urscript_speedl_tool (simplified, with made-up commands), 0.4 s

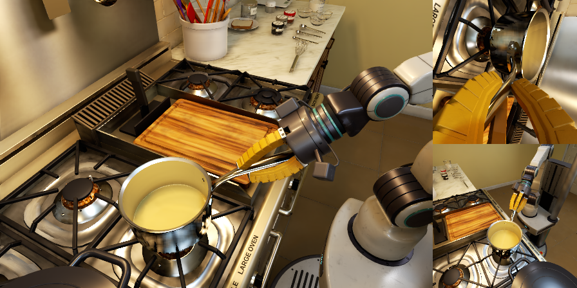R 51 387 364, -79 62 -4, -57 -75 -33, 13. Camera 554, -1 67 74, 100 1 0

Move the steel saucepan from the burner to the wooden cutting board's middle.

speedl(in_tool([-0.008, 0.024, -0.018, 0.00, 0.00, 0.00]), a=5)
rq_move(252)
